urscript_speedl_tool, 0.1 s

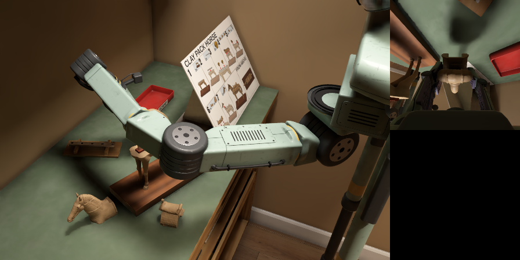R -135 678 946, 51 83 24, -44 1 90, 53. Base. Camera 792, 1 60 80, 100 -2 0

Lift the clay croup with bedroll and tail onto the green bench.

speedl(in_tool([0.100, 0.014, 0.130, 0.07, -0.19, 0.09]), a=5)
rq_move(162)
set_base([0.000, 0.000, 0.00])
